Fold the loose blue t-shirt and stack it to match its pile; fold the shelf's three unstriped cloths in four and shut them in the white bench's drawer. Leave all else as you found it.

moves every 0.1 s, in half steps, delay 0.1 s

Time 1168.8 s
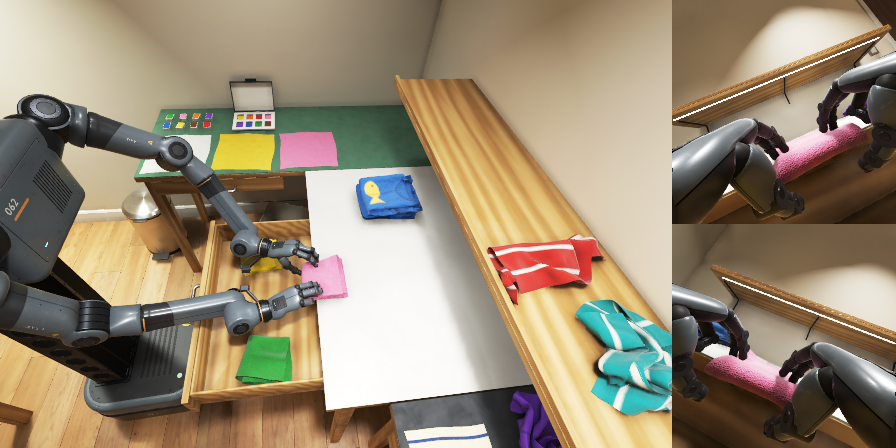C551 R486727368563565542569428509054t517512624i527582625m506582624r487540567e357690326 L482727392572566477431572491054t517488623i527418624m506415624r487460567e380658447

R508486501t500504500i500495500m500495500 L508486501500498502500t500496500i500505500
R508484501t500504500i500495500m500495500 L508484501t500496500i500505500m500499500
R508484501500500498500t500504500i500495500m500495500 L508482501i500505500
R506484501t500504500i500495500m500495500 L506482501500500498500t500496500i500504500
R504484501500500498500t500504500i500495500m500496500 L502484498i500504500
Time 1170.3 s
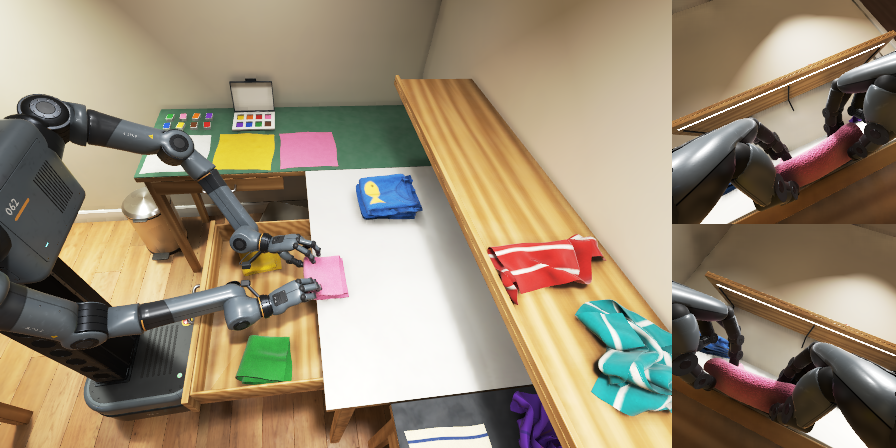C551 R487719368567562542565424508019t517527624i525562625m506564625r487540567e356691325 L484719392575562478435576491033t517475624i525437625m506415624r487460567e381656450

R496500499t500508499i499493499m500494499 L496500499t499496500i500505500
R494500499500500498500t500504499i499491499m500494499e496502487 L496500499500500498500i500505500
Ri499492499m500494499e496502487 L496502499t500496500i499505500
Ri500497499m500494500 Lt500496500i499506500
Rm500494499 L498500500t500496500i499506500
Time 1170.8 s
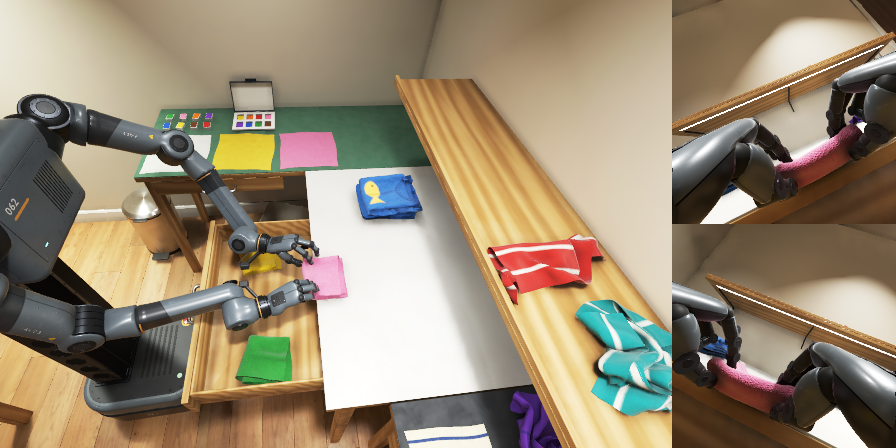C551 R486719368568561542564424508013t516527624i524556626m506557625r487540567e355691324 L483719392576561478436576491026t517471624i524442625m506415624r487460567e381656450

R500500500i500500499m500494500 Lt500495499i499507499
Rm500494499 Lt500494499i499509498
Rm500494499
Rt501505499i500497499m500497499 Lt500493498i499506498m500503500
Rt502518495i499491497m500492496r500500498 Lt502478493i499513495m500511499r500500497
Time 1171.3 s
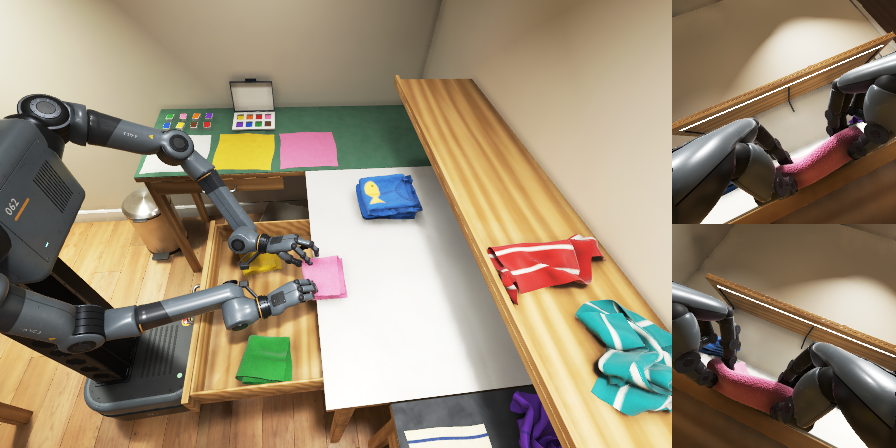C551 R486719368567561542564424508011t517527624i524557625m506553626r487540567e355691324 L483719392576561478436576491024t517471624i524446626m506415624r487460567e381656450

Rt503532489i499484494m500486492r500500497 Lt504465485i498520491m500517497
Rt505541481i498479491m500481488 Lt505462482i498523489m500517496r500500497
Rr500500497 Lt505463482i498525489m500512497r500500497
Rt506539481m500481488r500500497 Li498527488m500507498r500500497
Ri498480490r500500497 Lt506465482i498529487r500500497
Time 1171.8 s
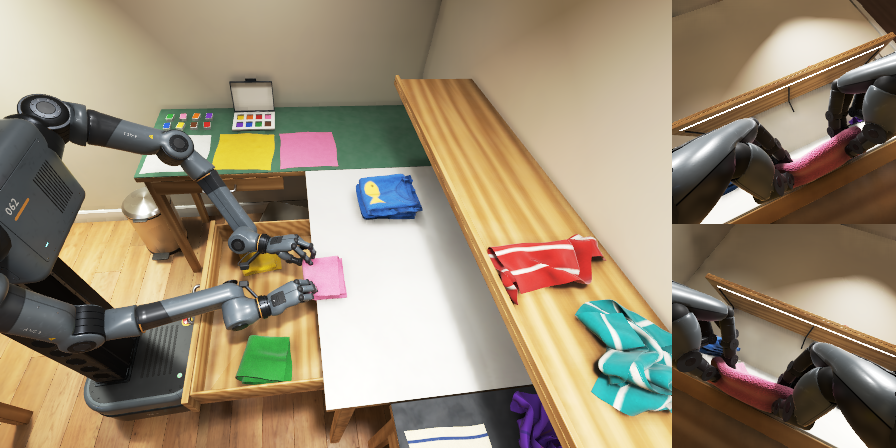C551 R486719368567561542564424508005t516532623i524554625m506552625r487540563e355691324 L483719392576561478436576491008t515463622i524443627m506433621r487459562e381656450

R498500498t506539481m500480488r500500497 Lt507465482m500506499r500500497
Rr500500497 Lt507464482
Lr500499497
Ri498479490r500501498 Lt507463481m500506498
Rr500501498 Lr500499498
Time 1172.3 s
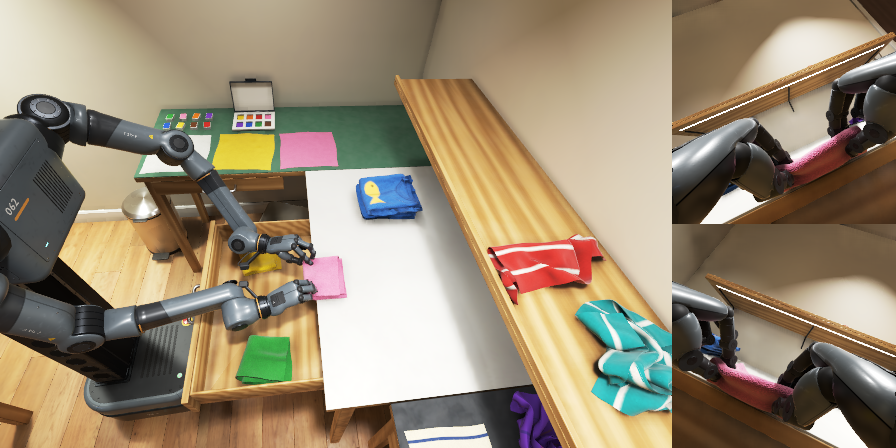C551 R486719368567561542564424508005t516532623i524554625m506552625r487541558e355691324 L483719392576561478436576491007t515462623i524443627m506434622r487459558e381656450

Lr500499499
R500494500497500504500r500501499 L500494502499502504500r500499499
R500486500497498506500t506540481m500479488 L500486502499502506500r500499499
R500480500499498508500r500502499 L500482502499500508500
R500480498499500510500 L500480500499500510500
R500478498498500512500i498479490 L500478500499500510500
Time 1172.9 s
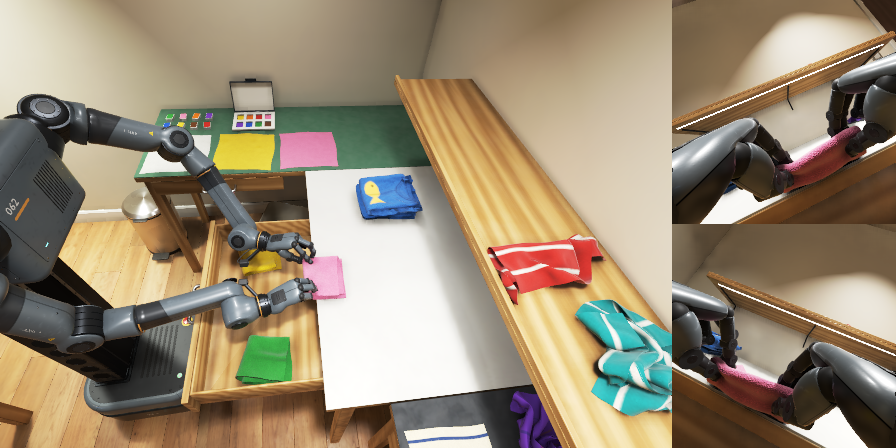C551 R486716368564565541568427509004t516531624i524554625m506551625r486543557e355691324 L483717392572565477432572491007t515462623i524443627m506434622r486457556e381653454

R500476498498500512500e501502492 L498478502500500512500m500506498e505474519
R500474498498500512500 L498476502500500512500
R500474498498500514500i498479490 L498476502498500514500
R500474498498498514500 L498476502498500514500
R500474500498498516500t506541480e516498476 L498474502498500514500
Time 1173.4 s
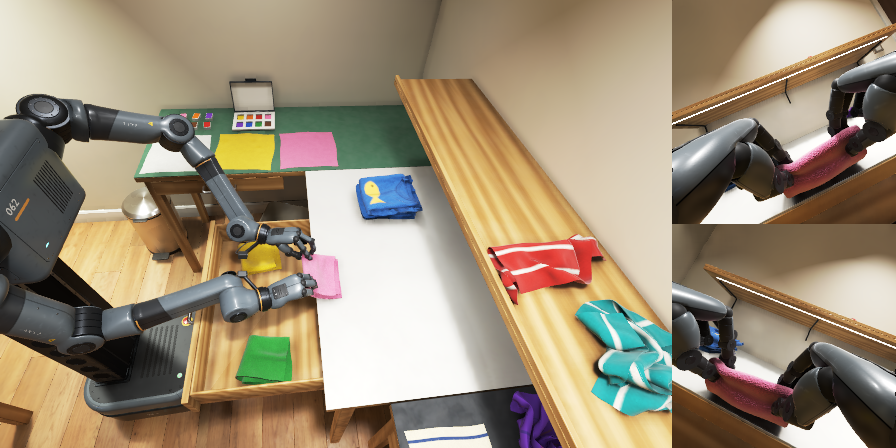C551 R486710368556573540576436511004t516531624i524553625m506551625r486543556e356691322 L482711392564573476424564490007t515463623i524443627m506435621r486457556e381646459

R500472500498500516500e518496472 L496472501500502516500
R498470498498500516500e520496475 L494472501500502516500
R496468499498500516500e523494469 L496468501498500516500t507462480
R494468499497500518500e525492463 L493468503497500518500
R494468499497498518500t506542480i498479490e530488460 L493468503499500518500
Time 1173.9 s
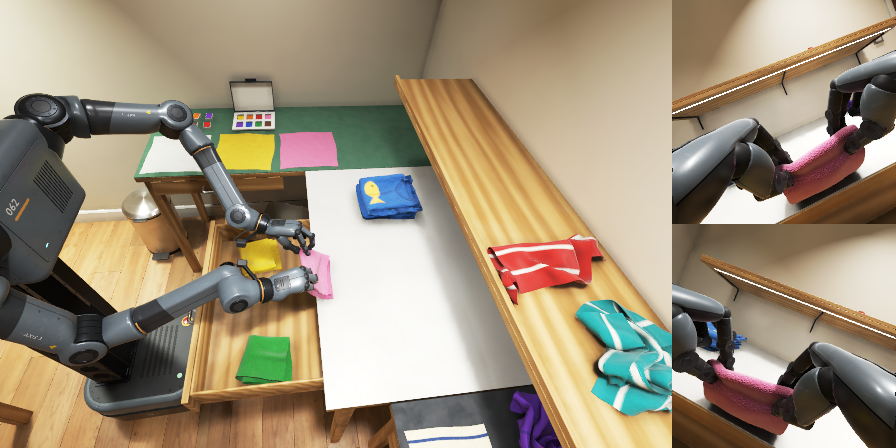C551 R485702368544581539585448512004t516531624i524553625m506551625r486543556e362690314 L480703392552581473415551489006t515463623i524444627m506436621r486457556e382637464

R492470501497498518500e532486460 L493470503499500518500
R492474501497500518500m500480487e529484466 L492474503497500518500
R490480501497500518500e528486474 L489482505497500518500m500506498
R488490502497500520500e523488483 L489488505499500518500
R486496502497498520500m500480488 L487496504499500518500
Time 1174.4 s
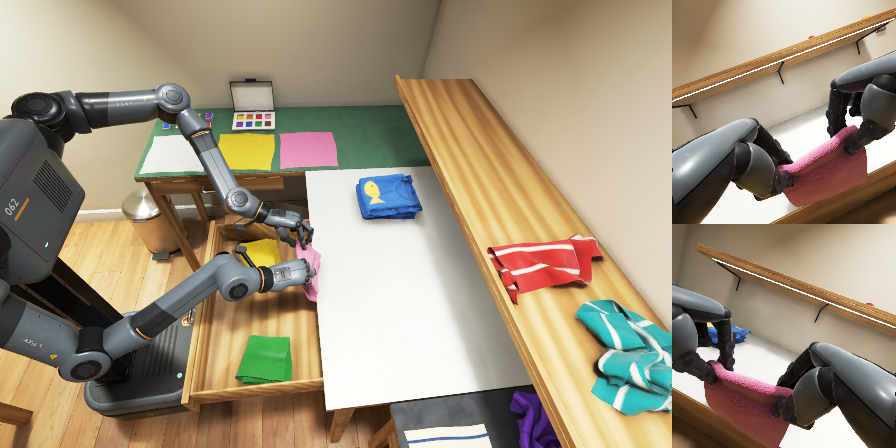C551 R482696369530588537592463513004t515530624i524552625m506550625r486543556e369686307 L477696392538588471408536488006t515463623i524444626m506436621r486457556e383626466

R484500502497498518500 L483500506499500518500
R480502501497500518500m500480488 L479500505499500518500
R478502501497500518500 L477502505499500518500
R481504503497498518500t507544479i498479490 L481504507498500516500
R487508504498498516500 L487506508498500514500t508461480
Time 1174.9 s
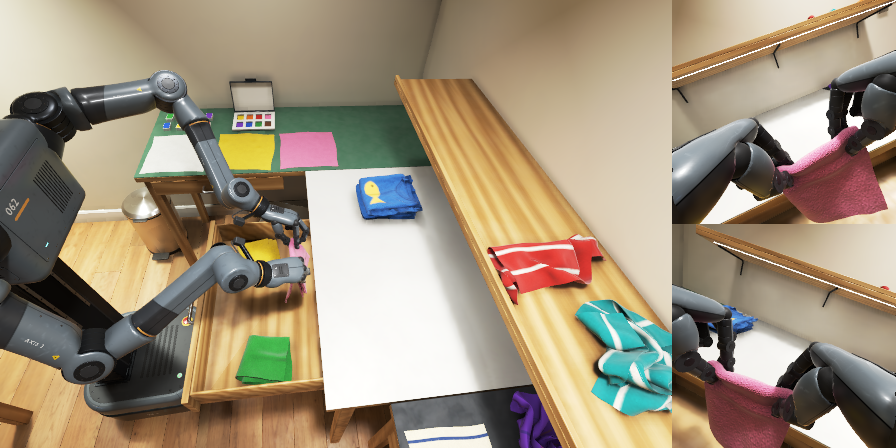C551 R476696369515593535597479513004t515530624i524552625m506550625r486543556e371685307 L472696393523592470403520488006t514463623i524445626m506436621r486457556e383619467

R492510503498500512500 L493508507500500512500
R496514501499500508500m500479487 L495512505
R498520502 L495520505501500504500
R498526502500498502500 L497526506
R498530502 L499530506500500502500
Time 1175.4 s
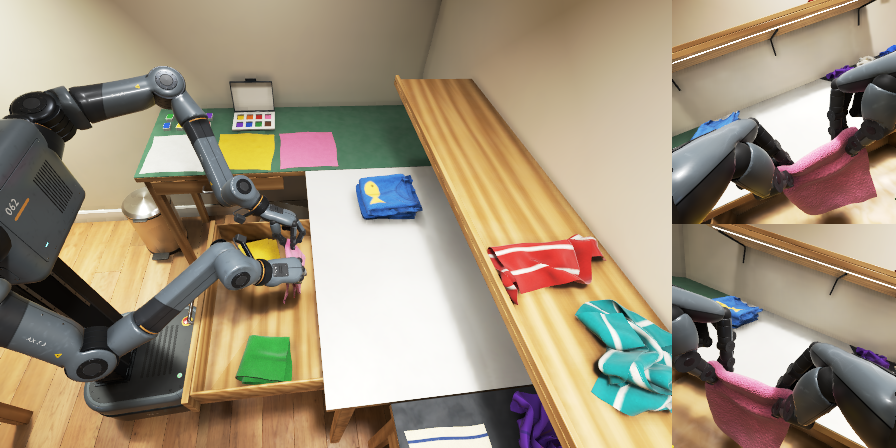C551 R474700370508594534598487513004t515529624i524551625m506549625r486543556e371685308 L469700394516594469402513487006t514463624i524445626m506436621r486457556e383619467

R498532502499500504500i498479490 L499532506500500502500e505518495
R498534502 L499534506e503516494
R498534502 L499532504
R498532502 L499532504500500502500
R498532500498498502500t508545479m500480487 L497532504
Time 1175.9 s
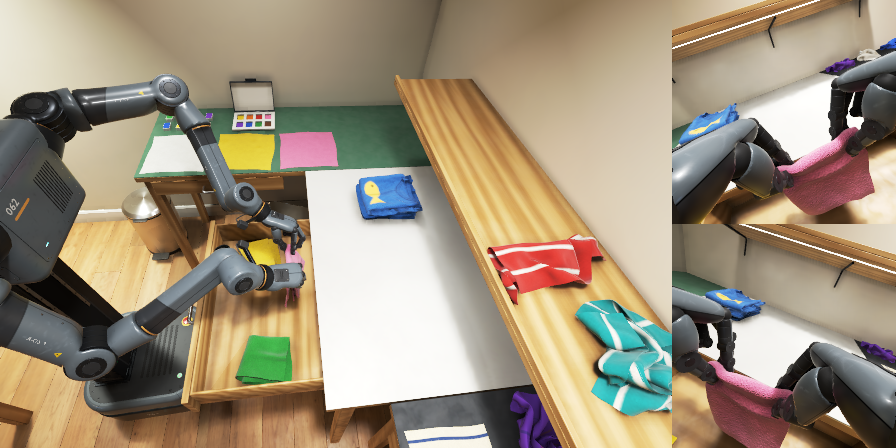C551 R473709371506594534598488513004t515529624i524551625m506549625r486543556e369686309 L469709395515594469401511487006t514463624i524445626m506436621r486457556e384624465

R500528500 L499526504
R502518500 L499518504
Ri498479490 L502506502502500500500
hold
L500500502
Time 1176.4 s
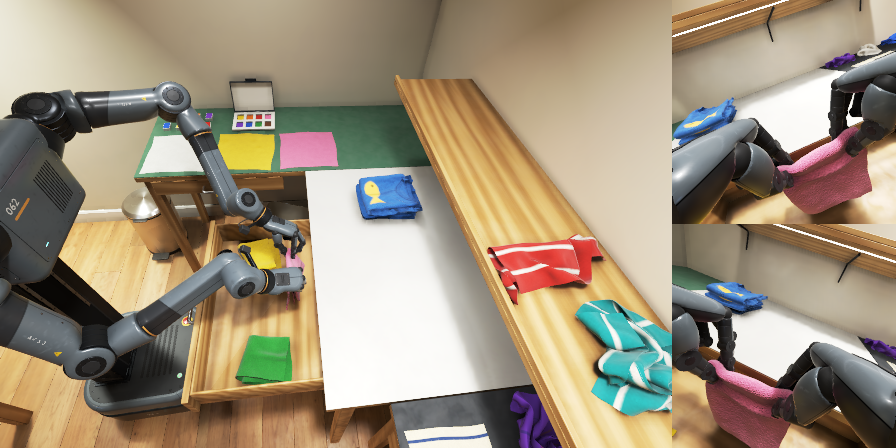C551 R473713372506594534598489514004t515529625i524551625m506549625r486543556e369687309 L469713395514594469401510487006t514463624i524445626m506436621r486457556e384627465

hold
Rt508546478
hold
hold
hold
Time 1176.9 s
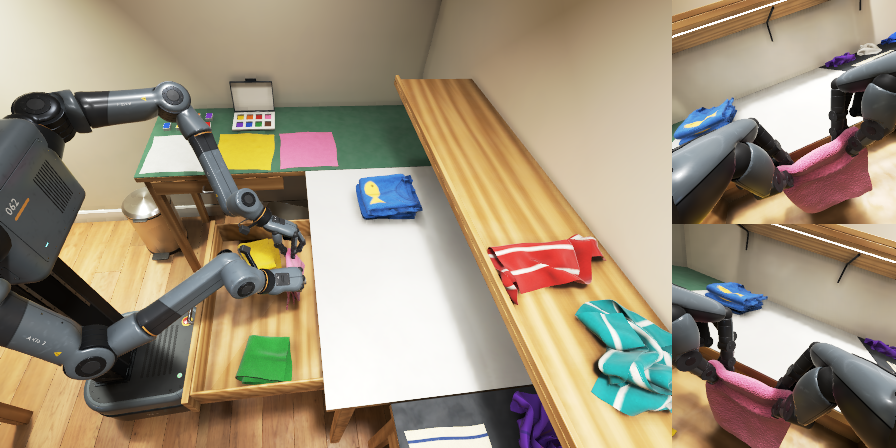C551 R473713372506594534598489514004t515529625i524551625m506549625r486543556e369687309 L469713395514594469401511487006t514463624i524445626m506436621r486457556e384627465

hold
hold
hold
hold
hold
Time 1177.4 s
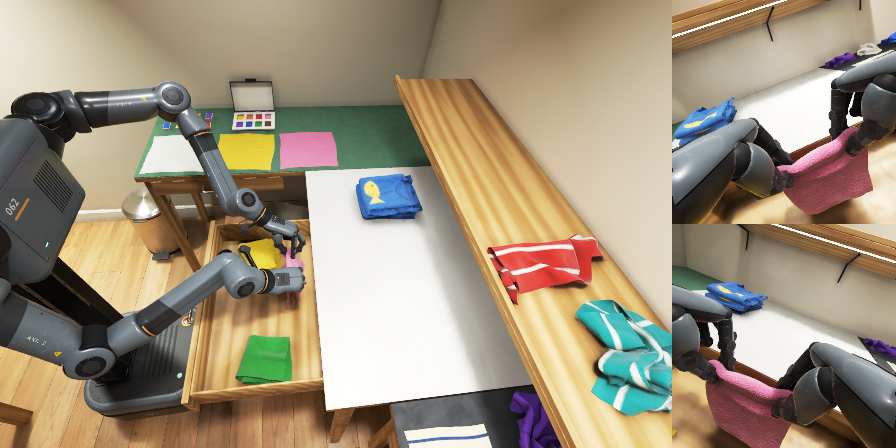C551 R473713372506594534598489514004t515529625i524551625m506549625r486543556e369687309 L469713395514594469401510487006t514463624i524445626m506436621r486457556e384627465

hold
hold
hold
hold
hold
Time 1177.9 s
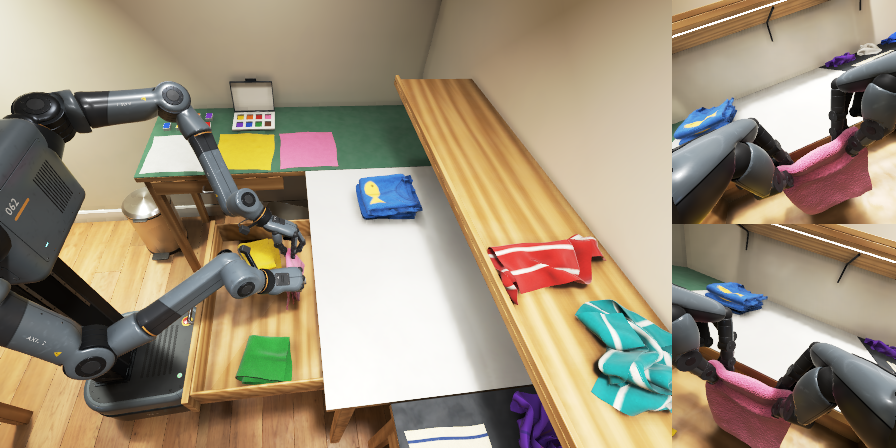C551 R473713372506594534598489514004t515529625i524551625m506549625r486543556e369687309 L469713395514594469401510487006t514463624i524445626m506436621r486457556e384627465

hold
hold
hold
hold
R504506501500500498500 L503506505500500498500
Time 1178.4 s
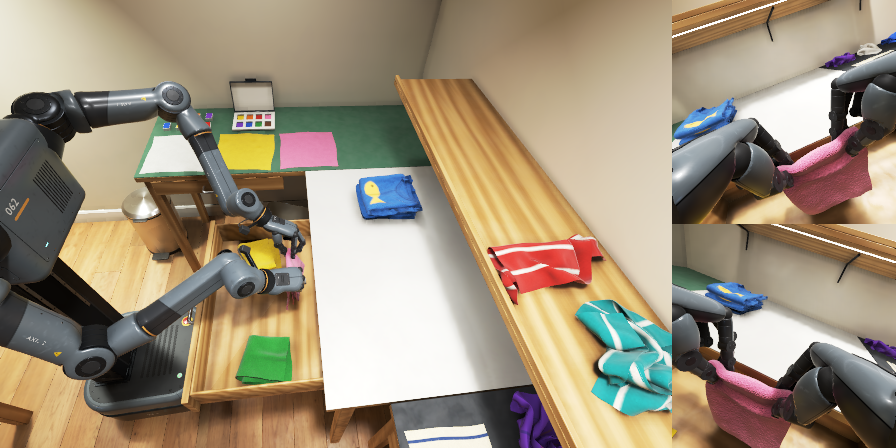C551 R473713372506594534598489514004t515529625i524551625m506549625r486543556e369687309 L469713395514594469401510487006t514463624i524445626m506436621r486457556e384627465

R510512503501498496500 L507512505501502494500
R512516504501498494500e505498495 L509518505501502494500
R509516505501498494500e506498489 L511518506501502492500
R508518503501498492500 L508518503501502490500
R506518503501496490500 L504518503501502490500
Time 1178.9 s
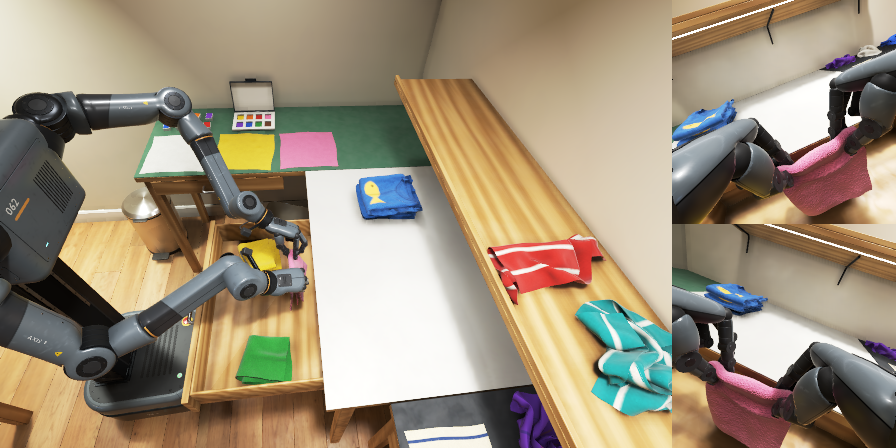C551 R476717373510593535598485514004t515529625i524551625m506549625r486543556e369686308 L471717397519593469402516488006t514463624i524444626m506436621r486457556e382634465

R501520504501496490500e495500493 L502520502501504490500
R500518502501498490500e493500489 L500520502501504490500
R496518499501498492500 L496520501501502490500
R490518497501498492500i498478489 L490518499501500490500
R480514495501500492500 L482514495501500492500
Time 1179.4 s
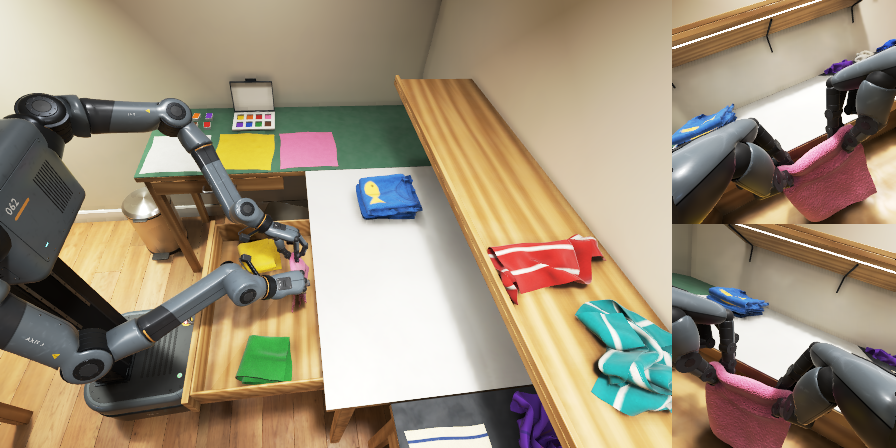C551 R476721373517592536596476516004t515530625i524551625m506550626r486543556e366687307 L471722397526592470404525490006t514463624i524444626m506436621r486457556e379643465

R473512492501500492500 L473512492501502492500e487516508
R465512491501500492500 L463512491501502492500e486514510
R461512490501500494500 L459514490501500494500
R461512488501500496500 L463512491501500496500
R465512489501498496500 L465512491501500496500
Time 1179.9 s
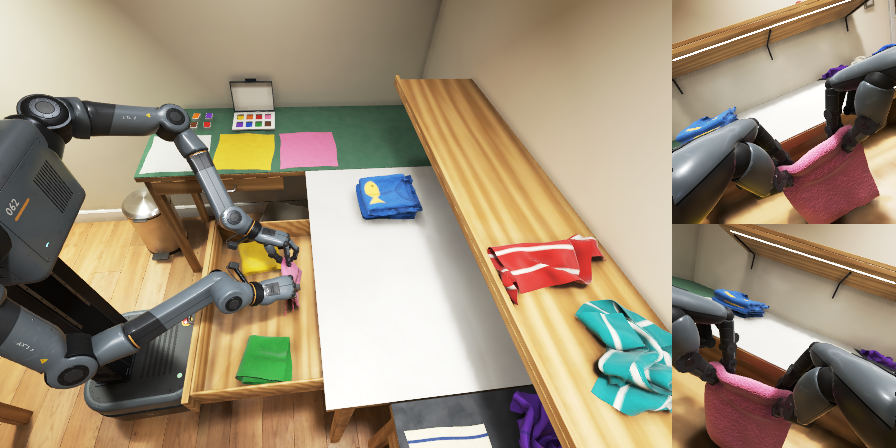C551 R468725371523590537594470516004t515530625i524551625m506550626r486543556e355691305 L463726395532590471405531491006t514463624i524444626m506436621r486457556e375647468

R471512492 L469512492500500498500
R473512492500500502500 L471514492500502502500
R475512492 L475512492
R475510492500500502500 L475510492500500502500e498500502
R477510491 L479508493500500502500
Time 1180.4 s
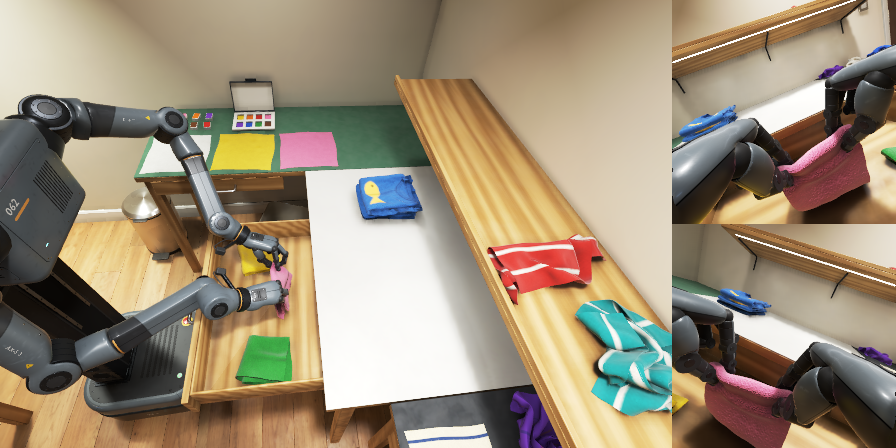C551 R460728369523590537594469516004t515530625i524551625m506550626r486543556e348692303 L455729392532590471405531491006t514463624i524444626m506436621r486457556e372649469

R481508491500500502500 L481508493500500502500
R483508494 L481510493
R484506496 L484506496500500502500
R490504497500498502500 L490504499
hold
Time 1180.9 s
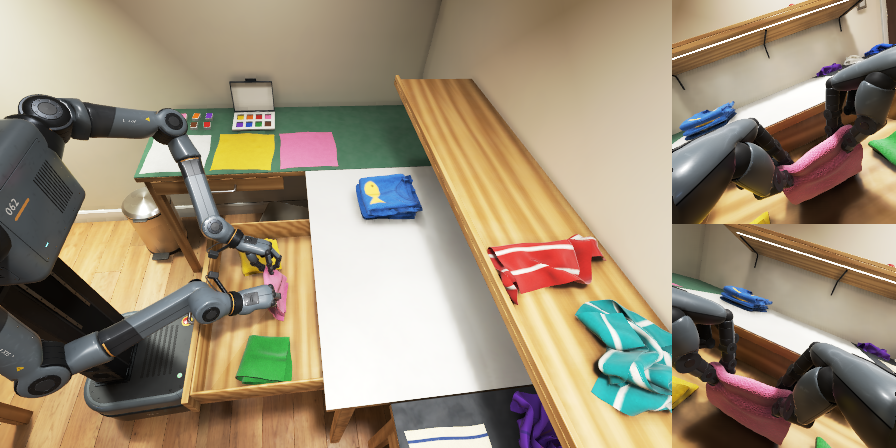C551 R455731367522590537594471516004t515530625i524551625m506550626r486543556e344692301 L450731391531590470405529490006t514463624i524444626m506436621r486457556e371651469

R500500500500500500500
R500500500
hold
hold
R494502497500500502500 L492502499500502502500
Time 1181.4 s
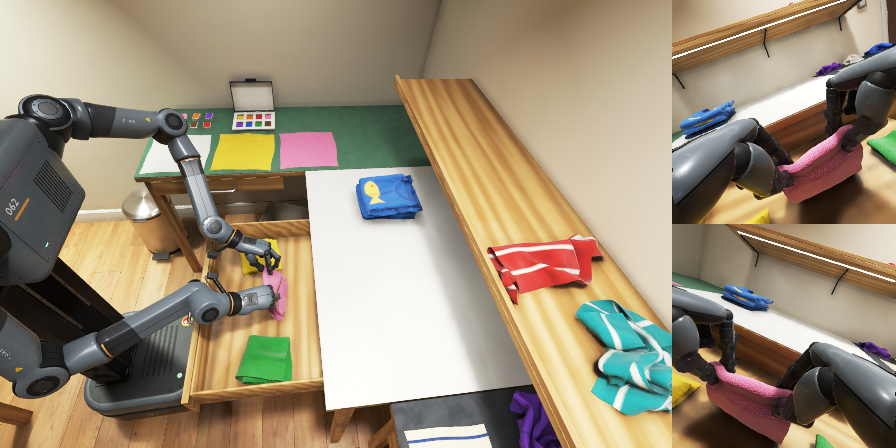C551 R455731367521590537594471516004t515530625i524551625m506550626r486543556e344692301 L450731391531590470405529490006t514463624i524444626m506436621r486457556e371651469

R486506496499500504500 L486506496499502504500
R480510495499500506500 L480510495501500506500
R479512495499500508500 L479512495501500506500
R477516495497500508500 L479514495499500506500e502498498
R479516493497498508500 L477516493499502508500e502498498
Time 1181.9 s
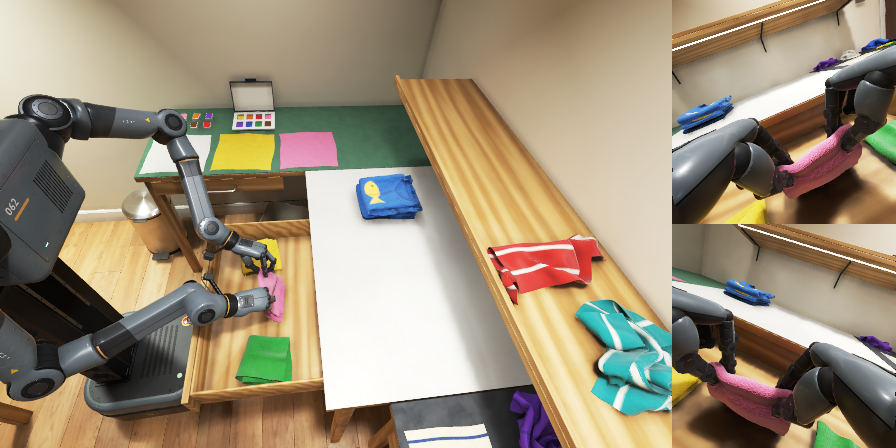C551 R449734366516592536596477516004t515530625i524551625m506550626r486543556e341692300 L445734389526592470403524490006t514463624i524444626m506436621r486457556e371651469

R479518493499498508500 L479518493499502510500
R479522493499500510500 L477520495499500510500
R479524495499500510500 L479522495501500510500
R480526495499500510500 L480526495501500510500
R482528495499500510500 L482528497499500510500
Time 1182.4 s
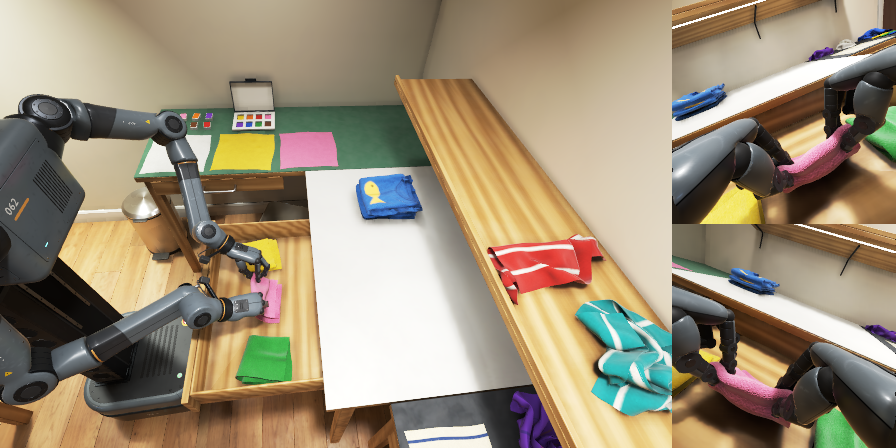C551 R443740364508593534597485517004t515530625i524551625m506550626r486543556e339692298 L439740387518593469402515490006t514463624i524444626m506436621r486457556e371653468

R484530498498500512500 L482528497498500512500
R484528498499500510500 L484526498499502510500e505502493
R486526496499500510500 L486526498499502510500
R488526496499500510500 L490524499501500510500
R492522497499498508500 L490524499501500508500
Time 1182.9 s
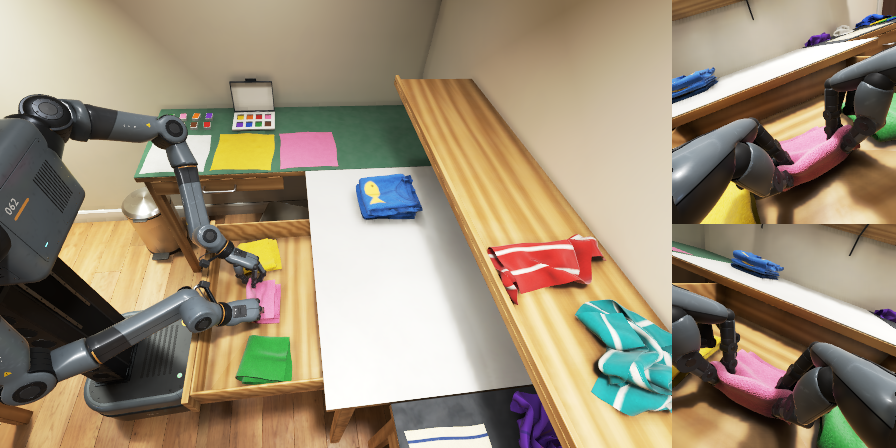C551 R439748363500594533598495516004t515530625i524551625m506550626r486543556e339692298 L434748386508594468401506491006t514463624i524444626m506436621r486457556e371655466

R494520499499498506500 L492520499499500506500
R494518499499500506500 L494516499499500506500
L496508499
L498504502
L500502502
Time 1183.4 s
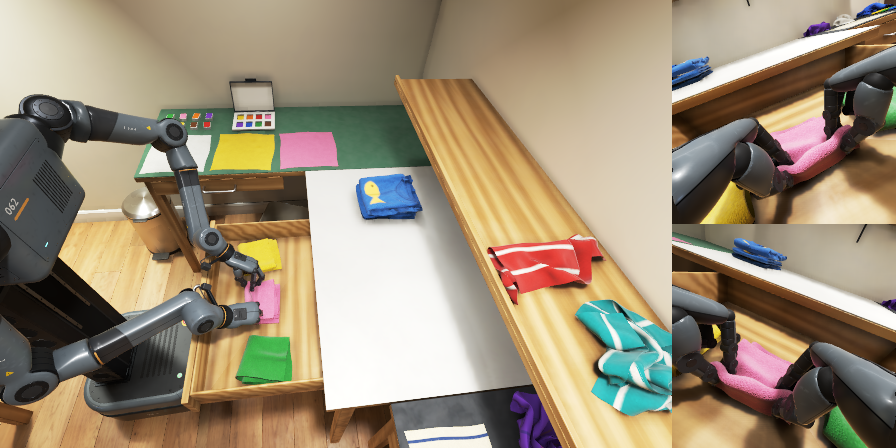C551 R438751363496594533599498517004t515530625i524550625m506550626r486543556e340692298 L433751386505594467400502490006t514463624i524445626m506436621r486457556e371656465

hold
Rt507544480i498479490m500480487 Li498527488
R498500498t505531489i499491496m500492493r500499502 L498500500t506475488i499515494m500499500r500501502
R496500497t503504498i501514501m500516500r500499505 L496500499t503503499i501490501m500489503r500501505
R496500499t502484499i503531501m500529500r500497507 L494500499t503524500i503474500m500482504r500502509
R496498499t502478499i503527500m500526499r500499506 Lt503529500i502475498m500483503r500502508
R496498499t501477499i502521498m500523498r500499505 L496498499t502527499i502478496m500486501r500501505
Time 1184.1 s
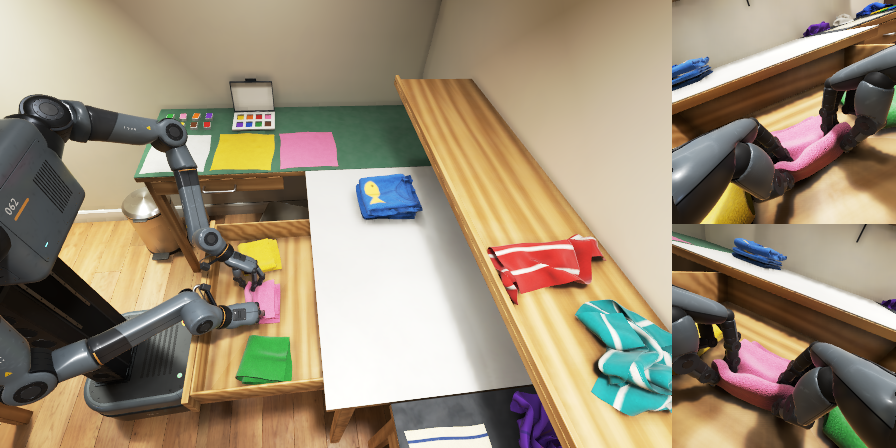C551 R437751363496594533599498517029t517524624i526570627m506569626r487541562e339692298 L432751386505594467400502490031t516474624i526430627m506423624r487459563e371656465

R496498499t500490499m500510499r500500504 L496498499t500511499i501491497m500495500r500500502
R496498499t500498500i500503499m500504500 L496498499t500502500i500497499m500499500r500500501
R494498499 L496498497t499498501i500501501m500502500
L496498499
R496500499t500501500 L494498499
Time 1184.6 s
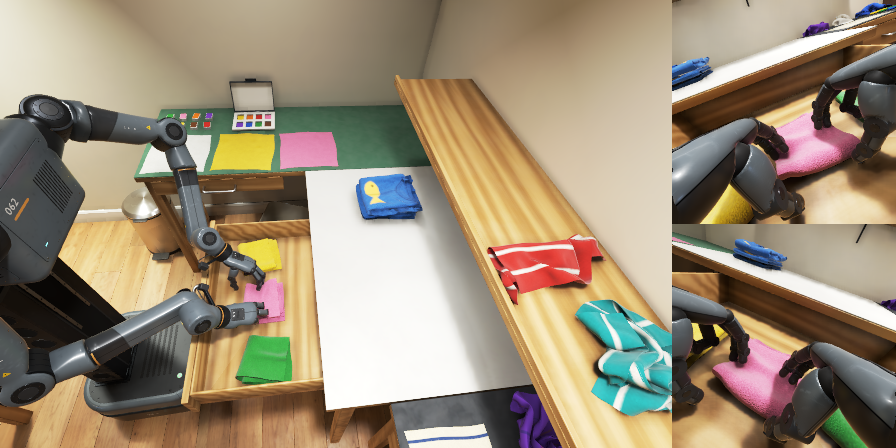C551 R436751363496594533599498517057t517510624i527583625m506584624r487541567e338692297 L431751386505594467400502491058t517490624i527416624m506416624r487460567e370656466

R496498499
R496498499 L496498499
R496498499 L496498499
R496496499 L496498499
R496496499e499500492 L496496499
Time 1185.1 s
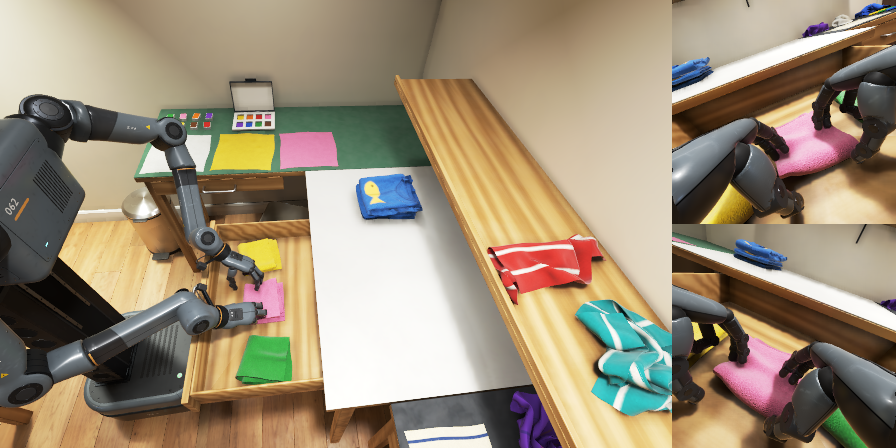C551 R435750363496594533599498517056t517510624i527583625m506584624r487541567e337692297 L430750386505594467400502491056t517490624i527417625m506417624r487460567e370656467

R496496499 L496496501e504492503
R496496499 L496496501
R496494499 L496494499
R496490497500500498500 L496490501500500498500
R496484497 L498484502
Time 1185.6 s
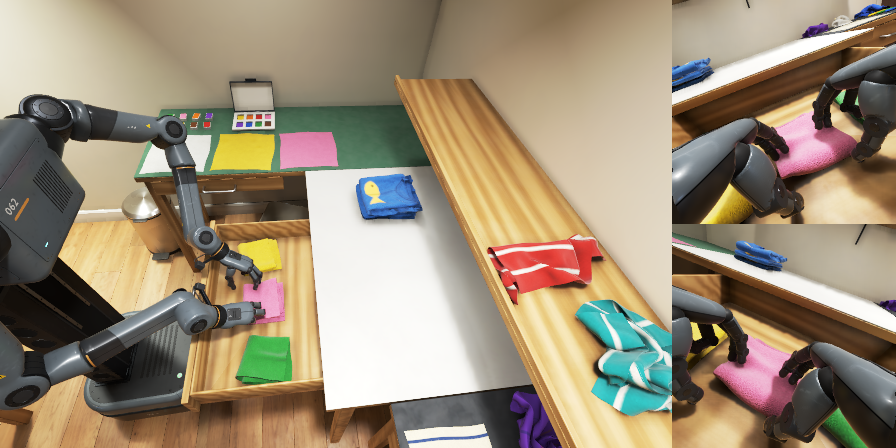C551 R434749362496594533599498517056t517510624i527583625m506584624r487541567e336691295 L429749386505594467400502491056t517490624i527417625m506417624r487460567e370654468

R497480495500500498500 L495478503500500498500
R497474493501500496500 L495474503500500498500
R497470493 L497470506501500496500
R499468494500500498500 L497468506
R501466490501500496500 L499468508501500496500e500478516
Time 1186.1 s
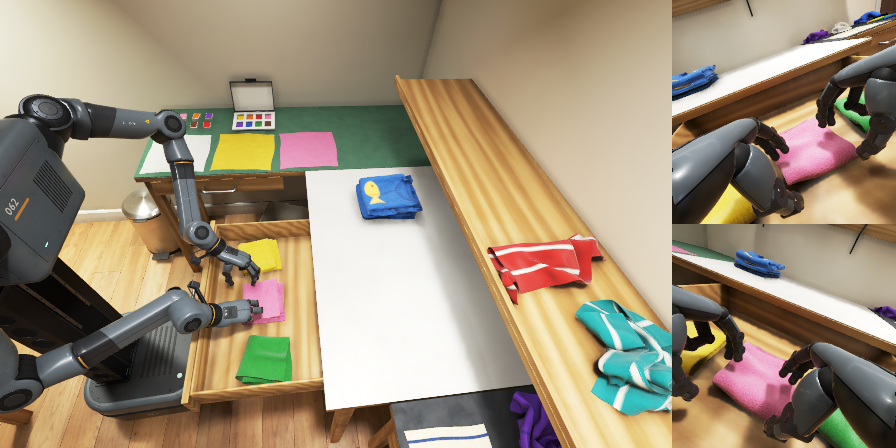C551 R433742361499594533598495517056t517510624i527583625m506584624r487541567e334691293 L428742387508594468401505491056t517490624i527417625m506417624r487460567e369651471

R502464488501500492500 L499466510501500492500e498480516
R504462484501500490500 L500462516501500492500e493476521
R507458481501500490500 L501456520501500492500e488474525
R509454477501500492500 L505454525501500490500e486472526
R514452474501500492500 L506452527499500490500e484470528
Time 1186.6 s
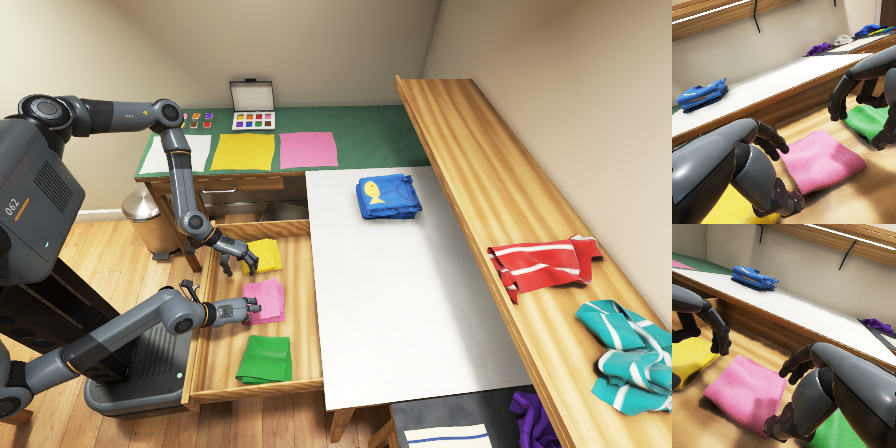C551 R435731357506594534598488517056t517510624i527583625m506584624r487541567e331689288 L428731392515594469401512490056t517490624i527417625m506417624r487460567e367644477

R516448472501500490500 L508448531499500492500
R514448472501500490500 L508448531501502492500
R509468481 L505468519
R503490494 L501490506500500498500
hold
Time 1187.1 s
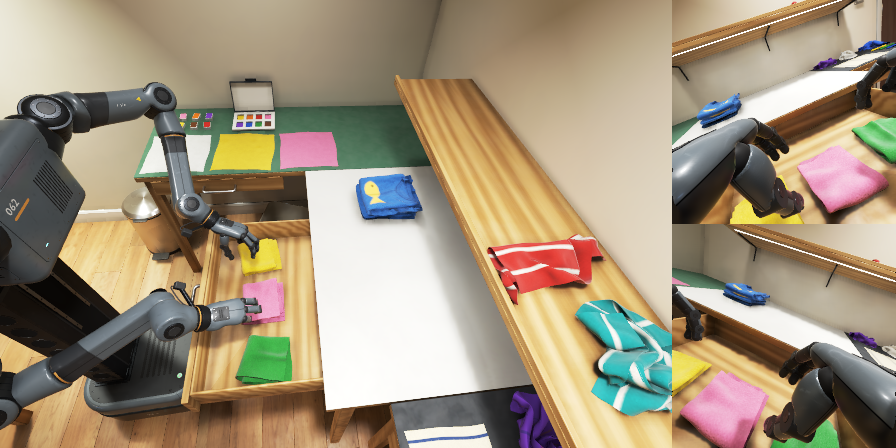C551 R438720350512593535597481517056t517510624i527583625m506584624r487541567e332687284 L430720398521593469402519491056t517490624i527417625m506417624r487460567e363637483

L502502500
R500500500
hold
Re509490481
Re524478457
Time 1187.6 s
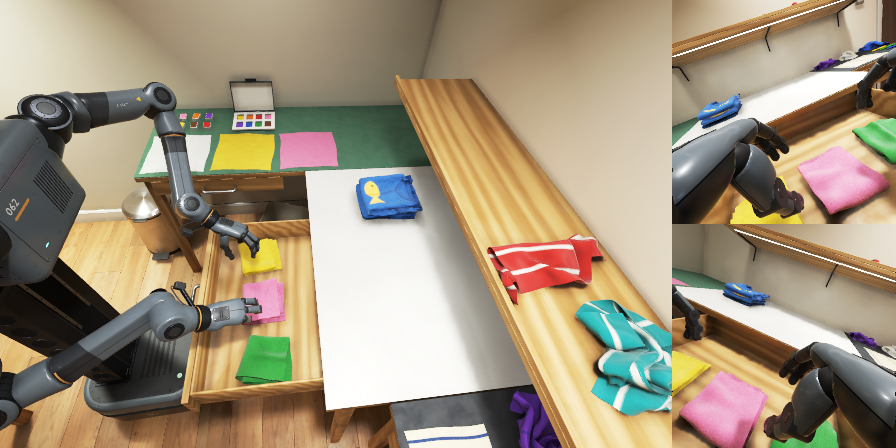C551 R438720351512593535597481516056t517510624i527583625m506584624r487541567e333687282 L430720398521593469402519491056t517490624i527417625m506417624r487460567e363638483

R500500500e532470446
Re536466445
Re540462447
Re539460451
Re540458457
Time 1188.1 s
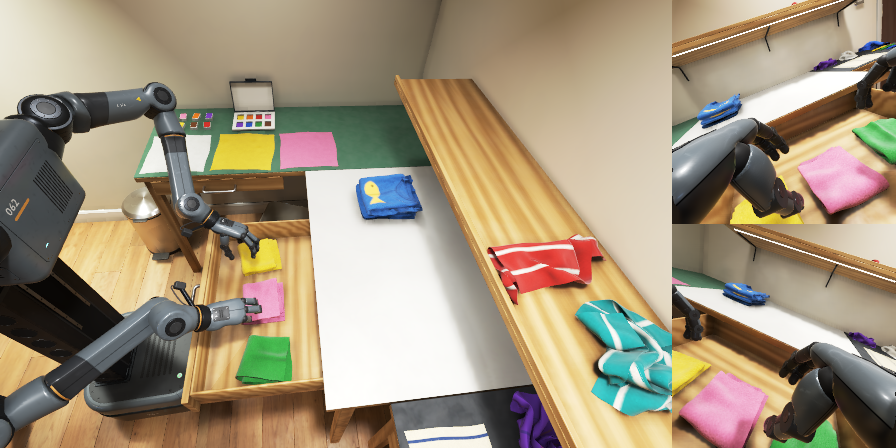C551 R438720350512593535597481516056t517510624i527583625m506584624r487541567e343677268 L430720398521593469402519491056t517490624i527417625m506417624r487460567e363638483

R492496499e523466467 L498498502
R475492494498500498500e491482479 L495494503
R457490490494502497500e465492487 L493488507500500498500
R449490489494502497500e455494490 L492484511
R447490488495502495500e449492491 L490484513502502498500
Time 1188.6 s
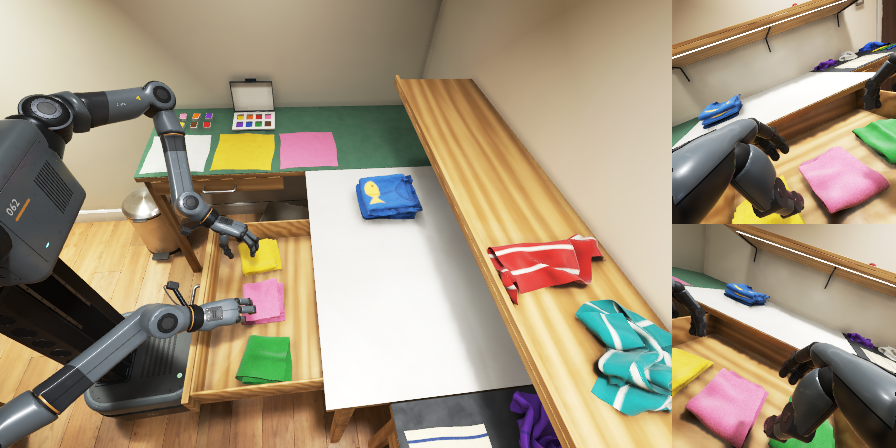C551 R432718349514594533597480516056t517510624i527583625m506584624r487541567e340672262 L429718399522593469402520491056t517490624i527417625m506417624r487460567e361636484

R443494486495504495500e445492492 L490484513502502498500
R441496486492504497500e440490494 L488482514
R439496485492504497500e438488497 L485478518500502498500
R436498485493504495500e432484498 L483476522
R434500484493504495500 L482476524502502498500
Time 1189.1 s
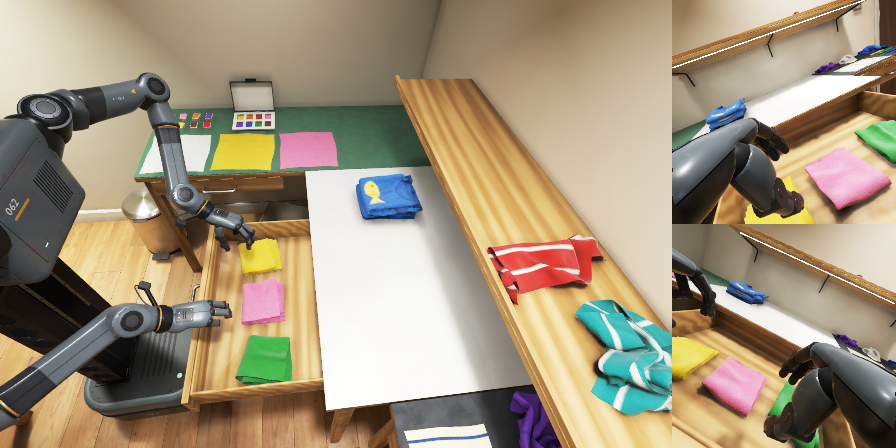C551 R416717344519595526596477514056t517510624i527583625m506584624r487541567e322669261 L426713404523593470403522493056t517490624i527417625m506417624r487460567e356631488

R431504486493504493500 L480472525503502496500
R428510484491502491500 L475468531503504494500
R426518481490502488500e413464514 L471466534503506494500
R426524483492504489500e417460518 L468466538503504496500
R433530486492504489500e423468529 L470466538503504496500
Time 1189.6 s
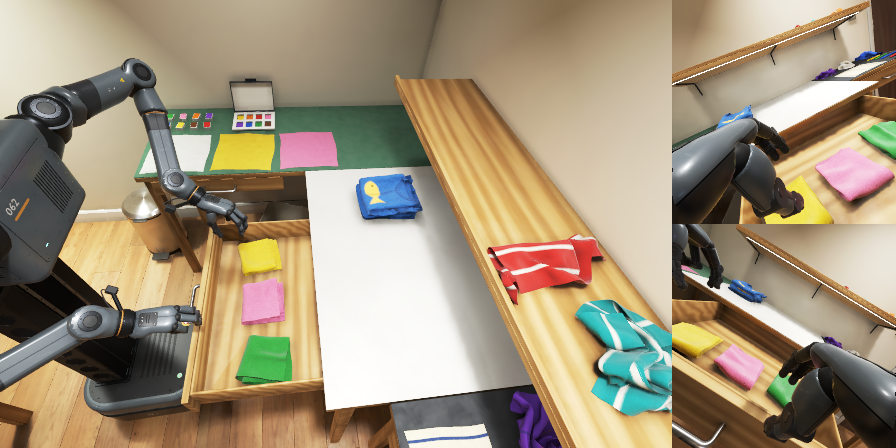C551 R396719339528594518594469513056t517510624i527583625m506583624r487541567e298660264 L419704412526592472403526497056t517490624i527417625m506417624r487460567e343622494

R447534488492502489500 L473468537501506494500
R465540493493502489500 L473470537501504494500
R480544497498502488500 L473472533503504496500
R488550498500500488500 L476472529503504496500
R494556499501498490500 L478476525501502496500
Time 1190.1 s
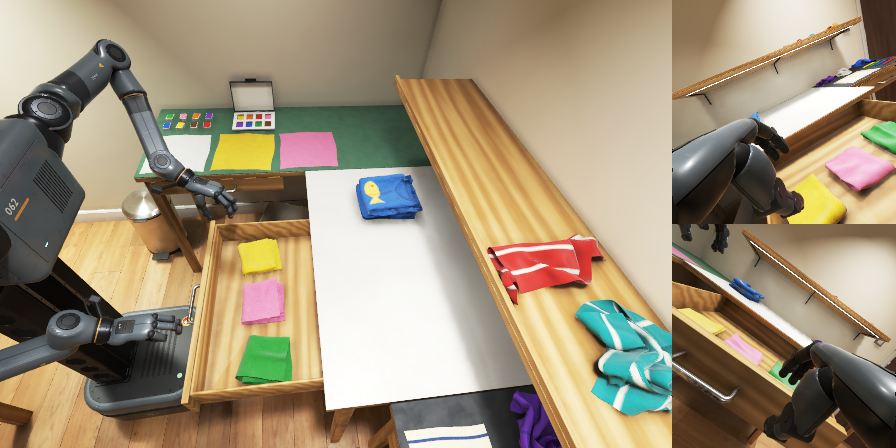C551 R386729337540591512590459512056t517510624i527583625m506583624r487541567e290659270 L411696422529592473405531502056t517490624i527417625m506417624r487460567e327611497

R496556499501498490500 L481482520501502496500
R496550499501500490500 L488488514501504496500
R500542500503500492500 L493492509501502496500
R504532501501500494500
R508524501501500496500
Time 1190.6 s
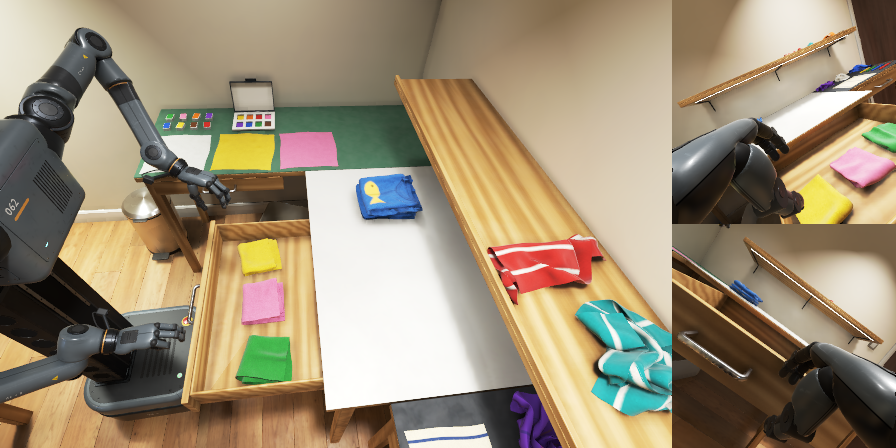C551 R385743337548587513586451512056t517510624i527583625m506583624r487541567e298665268 L407692427532591473406534503056t517490624i527417625m506417624r487460567e321607496

R510520501
R512516502500500498500
R512512502
R510508501
hold
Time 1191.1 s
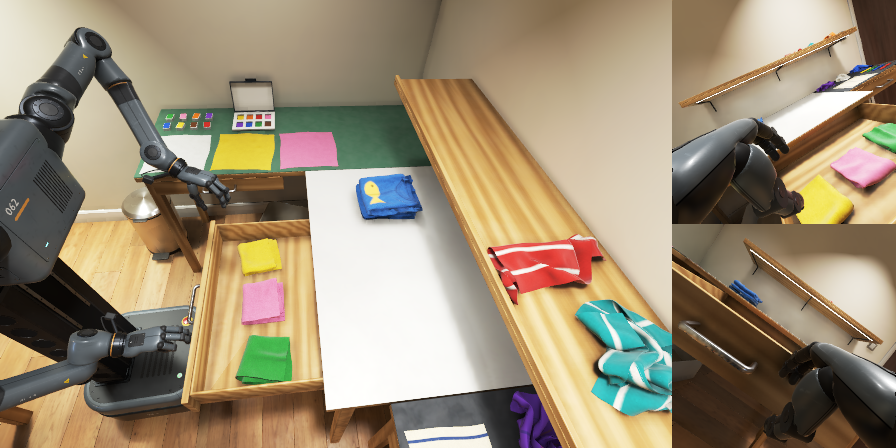C551 R388747337550586513585449512056t517510624i527583625m506583624r487541567e301668269 L407692426532591473406534503056t517490624i527417625m506417624r487460567e321607496

hold
hold
R508500499500500498500
R516500500
R522500503500500498500
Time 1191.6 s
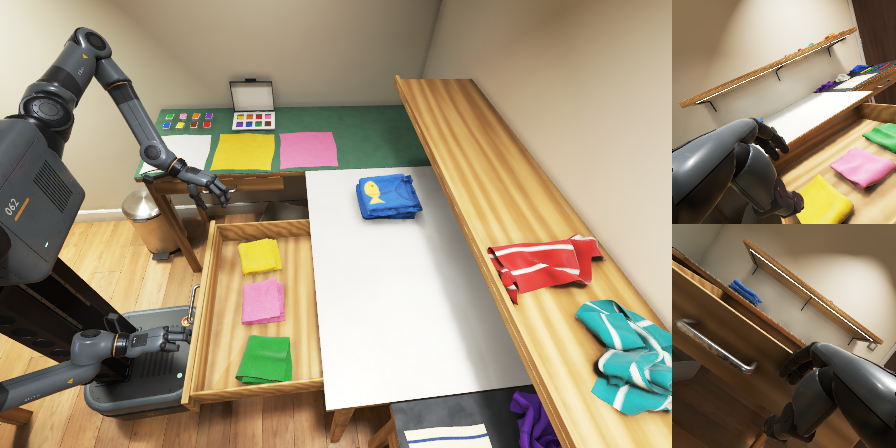C551 R390748337551585514584448512055t517510624i527583625m506581624r487541567e302669269 L407692426532591473406534503056t517490624i527417625m506417624r487460567e321607496

R526502502500500498500
R530502502500500498500
R532502503500500498500
R532502503500500498500m500503501
R534502503500500498500m500504501
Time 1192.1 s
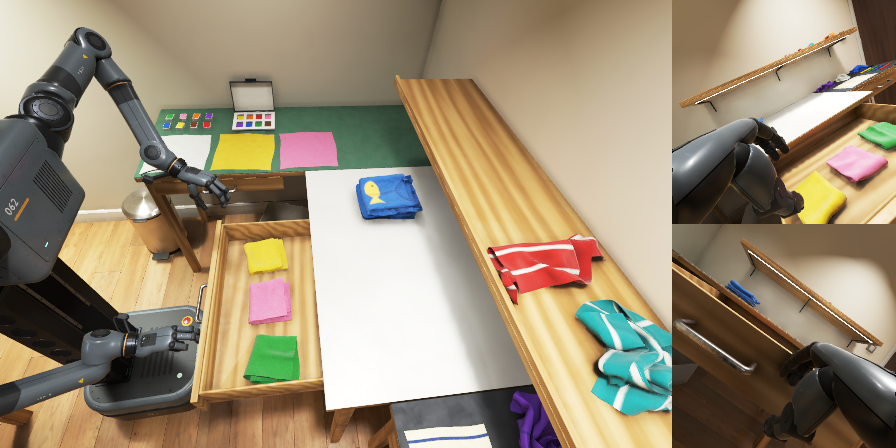C551 R397748338553584514583445511055t517510624i527583625m506581624r487541567e306672271 L407692426532591473406534503056t517490624i527417625m506417624r487460567e321607496

R534504503500500498500
R536502503500500498500m500504500
R538502503500500498500m500504500
R540502504500500498500
R542502504500500498500m500505500
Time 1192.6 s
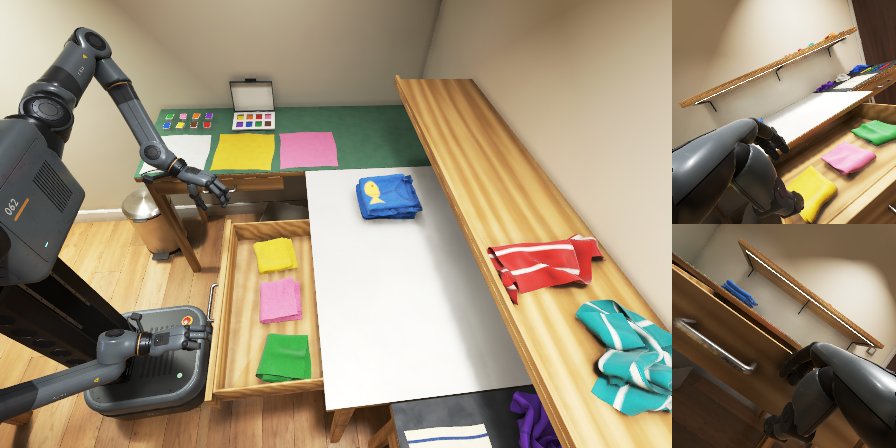C551 R406748339556582514581443511055t517510624i527583625m506582625r487541567e312676273 L407692426532591473406534503056t517490624i527417625m506417624r487460567e321607496

R542502504500500498500
R542502504501500496500e523516511
R544502504e522516513
R544500504500500498500e527516510
R546500504501500496500e529514508
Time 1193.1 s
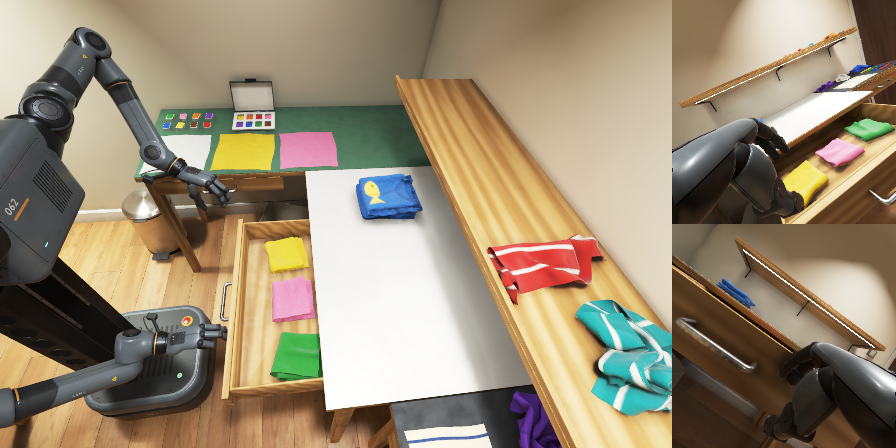C551 R417749341558580514579440511056t517510624i527583625m506583624r487541567e318680275 L407692426532591473406534503056t517490624i527417625m506417624r487460567e321607496

R546502504503500496500e531514510
R546502504503500496500
R546500504501500496500
R546500504
R546502504500500498500
